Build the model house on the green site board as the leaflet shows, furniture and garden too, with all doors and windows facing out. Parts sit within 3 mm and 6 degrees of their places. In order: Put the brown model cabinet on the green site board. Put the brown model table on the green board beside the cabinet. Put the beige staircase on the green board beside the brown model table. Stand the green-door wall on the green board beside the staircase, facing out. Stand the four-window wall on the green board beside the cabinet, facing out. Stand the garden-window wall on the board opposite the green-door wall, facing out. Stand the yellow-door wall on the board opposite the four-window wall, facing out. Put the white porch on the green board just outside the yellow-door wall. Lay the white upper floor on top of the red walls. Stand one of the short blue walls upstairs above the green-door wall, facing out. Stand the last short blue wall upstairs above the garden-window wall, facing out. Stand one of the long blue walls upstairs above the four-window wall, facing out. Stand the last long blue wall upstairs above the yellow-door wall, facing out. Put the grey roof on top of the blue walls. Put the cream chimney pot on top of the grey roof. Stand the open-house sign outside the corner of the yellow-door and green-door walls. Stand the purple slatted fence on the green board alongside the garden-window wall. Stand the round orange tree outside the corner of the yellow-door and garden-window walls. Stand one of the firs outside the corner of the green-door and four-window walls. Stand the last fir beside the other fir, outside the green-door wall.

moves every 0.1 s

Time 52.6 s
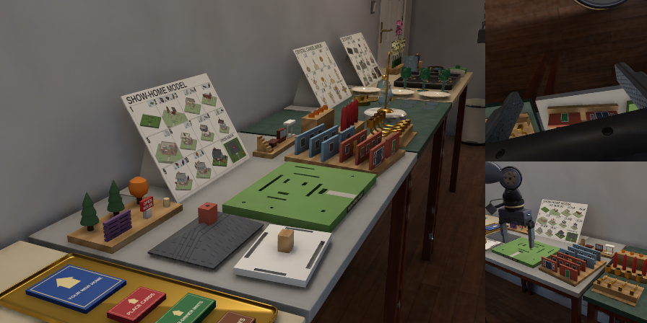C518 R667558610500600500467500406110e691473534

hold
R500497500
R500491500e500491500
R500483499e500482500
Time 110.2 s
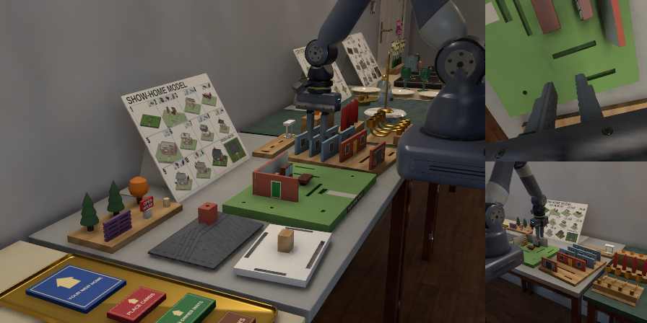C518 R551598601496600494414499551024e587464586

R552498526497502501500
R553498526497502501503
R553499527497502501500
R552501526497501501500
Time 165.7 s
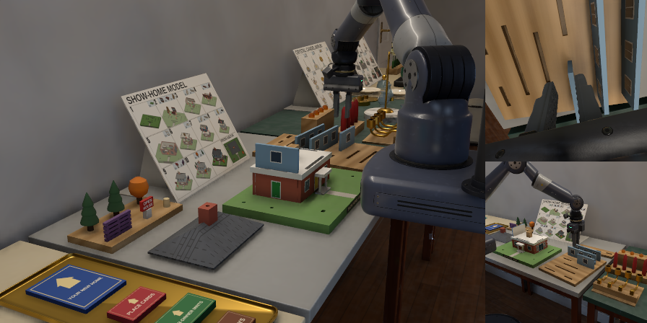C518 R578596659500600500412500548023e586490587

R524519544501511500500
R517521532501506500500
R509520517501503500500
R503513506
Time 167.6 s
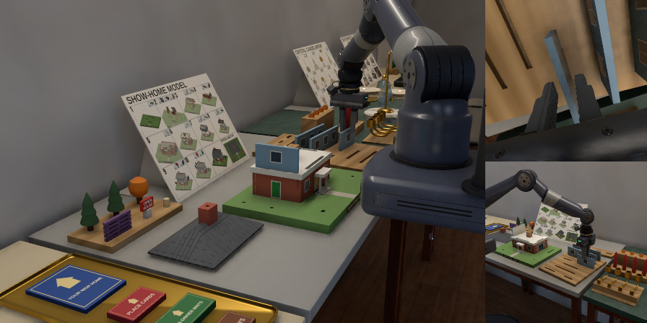C518 R584612671499600500416499555022e590510598

R500508500
hold
hold
R500499498500500500485
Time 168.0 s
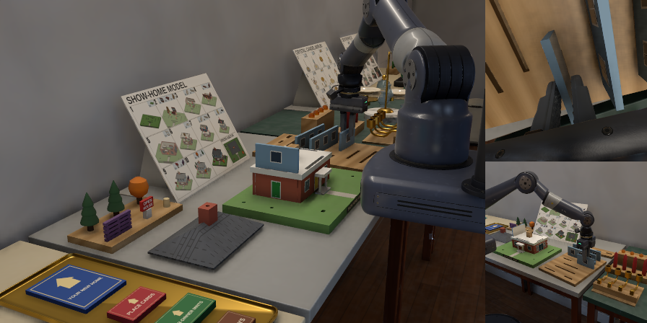C518 R584614671499600500416499555015e590512599

hold
hold
hold
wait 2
R500494499
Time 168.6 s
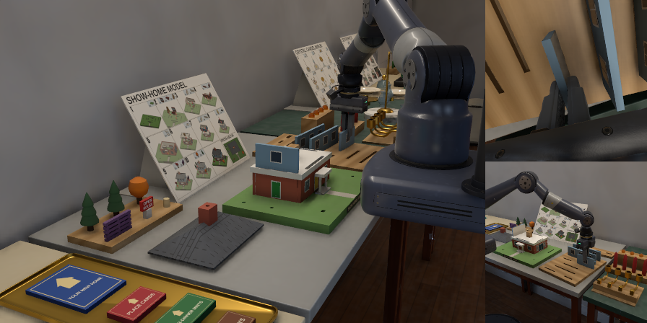C518 R584614671500600500416499555007e590511599

R500488498
R497479493500498500500
R492473485500495500500
R486472474500489500500
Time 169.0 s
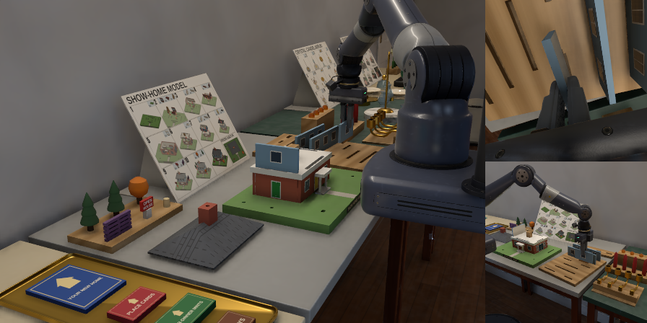C518 R582606668500600501415499552007e589504596

R481475465500482500500
R480480462500477500500
R481484463500474500500
R481487464499473500500
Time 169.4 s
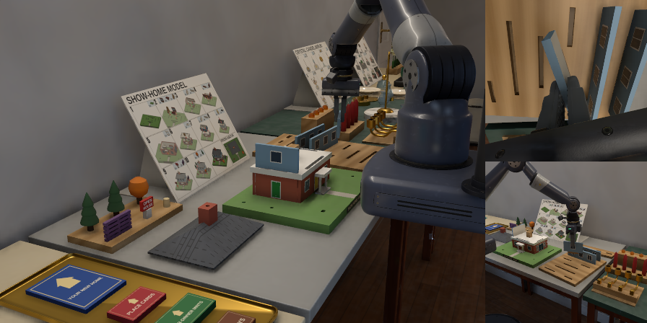C518 R573597651499600501401499517007e585488586

R480488463499473500500
R480488463500473500500
R481488464500473500500
R481488464499473500500
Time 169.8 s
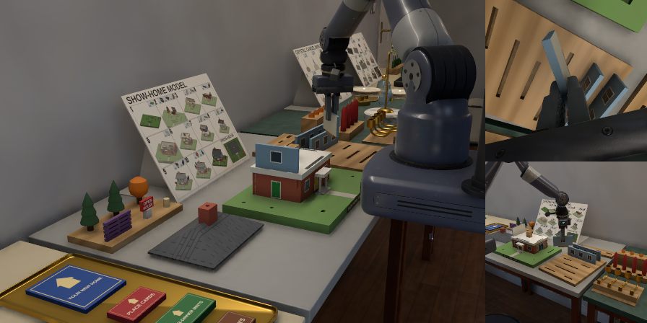C518 R564592635499600501403500475007e581478576

R481488464499474500500
R481488464500474500500
R480488464500473500500
R481488464499474500500
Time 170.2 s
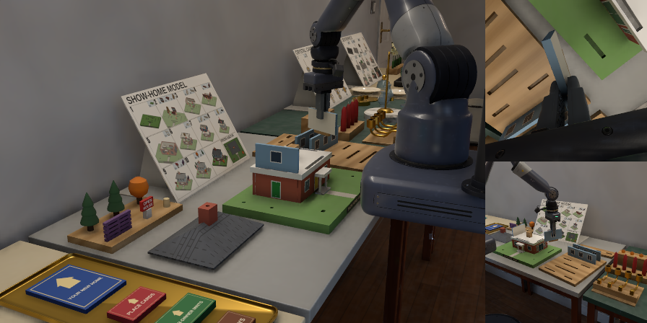C518 R555587620499600500421500439007e577470565

R481489464499474500500
R480490463500475500500
R479493461500478500500
R481500464500484500500
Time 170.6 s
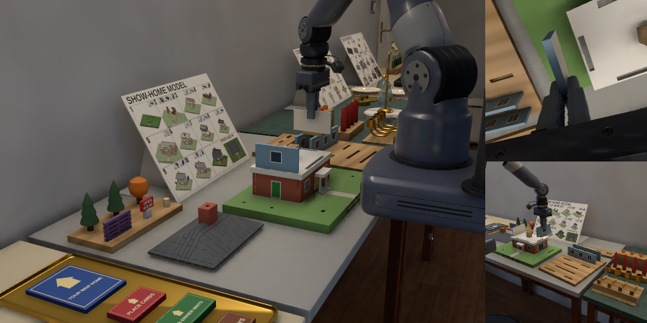C518 R545584604500600500447500415007e574464555

R485508471499491500500
R492514484499496500500
R497515494
R500509499500500501500
